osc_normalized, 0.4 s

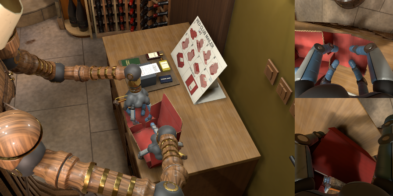R 609 -98 854, 4 29 -96, -99 13 0, 160, tips 0 -90 179, 142 0 161, 0 90 179, -142 0 162. L 600 140 846, 1 -25 -97, -73 66 -17, 56, tips 0 38 179, 37 0 179, 0 -37 178, -37 0 179. Base. Camera 224 -901 2329, 24 59 -77, 93 -38 0

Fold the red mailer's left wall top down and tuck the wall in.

[0.000, 0.000, 0.000, 0.000, 0.000, 0.000, -0.60, 0.000, 0.000, 0.000, 0.000, 0.000, 0.000, 0.000, 0.000, 0.000, 0.000, 0.000, 0.000, 0.001, -0.068, -0.112, 0.000, 0.000, 0.000, 0.43, 0.000, 0.000, 0.000, 0.000, 0.000, 0.000, 0.004, -0.007, 0.000, 0.000, 0.000, 0.000, 0.000, 0.000, 0.000]
